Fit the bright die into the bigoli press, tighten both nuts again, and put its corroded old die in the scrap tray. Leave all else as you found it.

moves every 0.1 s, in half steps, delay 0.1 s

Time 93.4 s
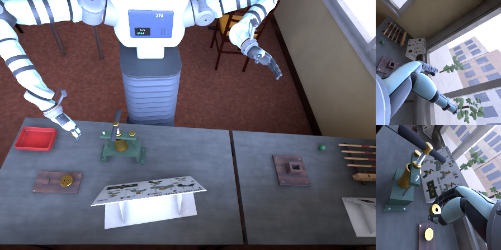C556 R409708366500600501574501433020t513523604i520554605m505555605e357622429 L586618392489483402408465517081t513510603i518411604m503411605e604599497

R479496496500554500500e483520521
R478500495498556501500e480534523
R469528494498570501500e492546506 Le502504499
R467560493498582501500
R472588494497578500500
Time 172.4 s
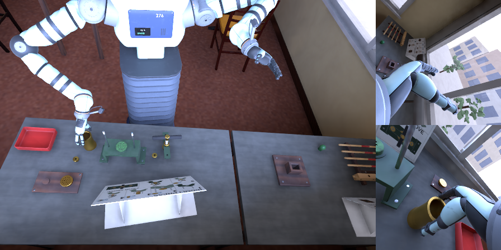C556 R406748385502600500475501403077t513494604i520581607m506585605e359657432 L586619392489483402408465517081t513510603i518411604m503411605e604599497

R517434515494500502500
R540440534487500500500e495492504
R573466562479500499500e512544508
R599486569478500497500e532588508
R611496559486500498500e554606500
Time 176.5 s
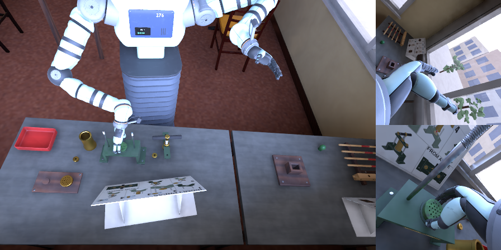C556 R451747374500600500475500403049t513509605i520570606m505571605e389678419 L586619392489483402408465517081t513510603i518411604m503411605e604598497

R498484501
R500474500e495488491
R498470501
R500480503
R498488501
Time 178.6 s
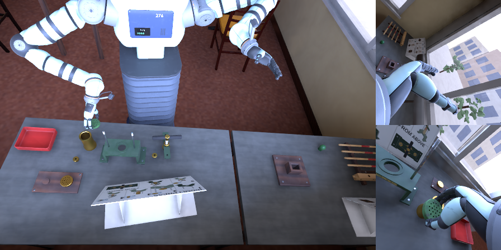C556 R412735398500600500468500405048t513510605i520570606m505569605e356657437 L586619392489483402408465517081t513510603i518411604m503411605e604599497

R375502482501536502500
R375502482500538503500
R374502480498536501500
R374504480500536500500
R380504481498536501500e495472504
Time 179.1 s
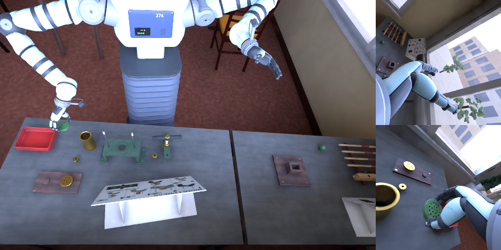C556 R378737392500600500439500421048t513510605i520570606m505569605e349643445 L586619392489483402408465517081t513510603i518411604m503411605e604599497

R392508484498530501500
R406514488498524501500
R427524495500518503500
R445532498501510502500
R457542501
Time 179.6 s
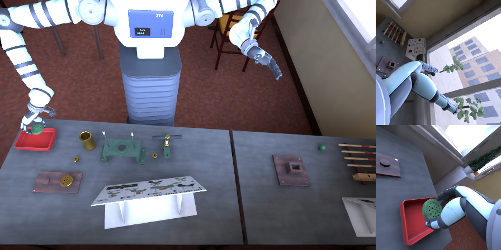C556 R350742388500600500420500440048t513510605i520570606m505569605e348641445 L586619392489483402408465517081t513510603i518411604m503411605e604599497

R467546503498502501500
R474540503i498493499m500491498
R483530504
R493514503
hold
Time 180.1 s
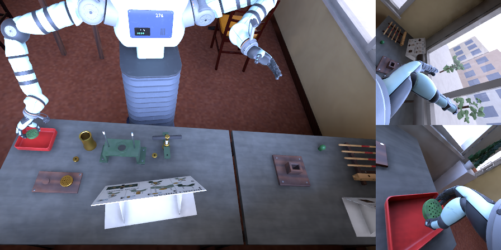C556 R340753388500600500419500442048t513510605i520570606m505569605e350650445 L586618392489483402408465517081t513510603i518411604m503411605e604599497

hold
hold
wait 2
R504494502
hold
hold
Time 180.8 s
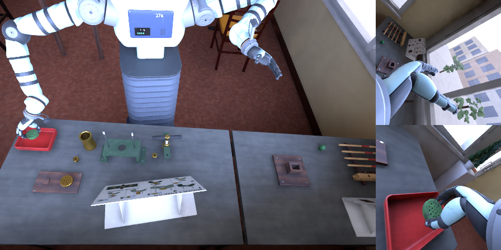C556 R340755388500600500419500442048t513510605i519570605m505569605e350651445 L586619392489483402408465517081t513510603i518411604m503411605e604599497

hold
R501506502
R501520502500498500500
R501534502
R500542500
R501540502
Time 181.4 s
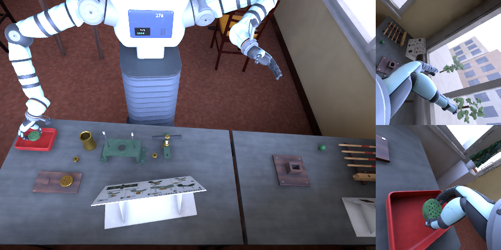C556 R340760388500600500419500441048t513510605i519570605m505569605e352655444 L586619392489483402408465517081t513510603i518411604m503411605e604599497

R501530502
R501516502
R501508502
hold
hold
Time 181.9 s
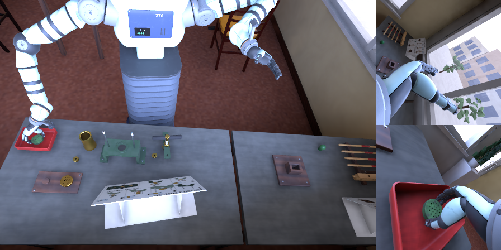C556 R340768388500600500419500441048t513510605i519570605m505569605e355663444 L586618392489483402408465517081t513510603i518411604m503411605e604599497

hold
R501496502t500509499i500497500m500496499
Rt499500500i500499500m500499500
Rt500499500i500501500m500501500
Rt500498500i500502500m500501500
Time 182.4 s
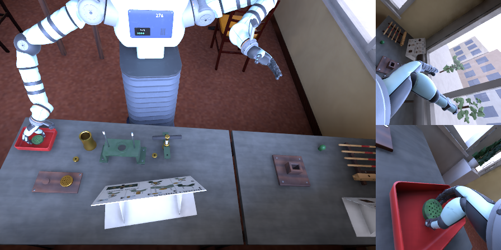C556 R340768388500600500419500441049t513509605i520571605m505570605e355663444 L586619392489483402408465517081t513510603i518411604m503411605e604599497

Rt500499500i500503500m500502500
Rt500498500i500503500m500503500
Rt500492500i500508500m500509500
Rt500487500i500510500m500513500
Ri500509500
hold
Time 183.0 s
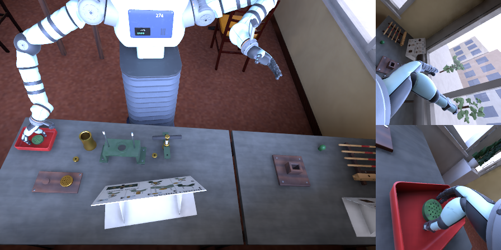C556 R341768388500600500419500441067t513500605i520579606m505579605e355663444 L586619392489483402408465517081t513510603i518411604m503411605e604599497

hold
hold
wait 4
R500490500
R500474500e492476496
R502450499e483456498
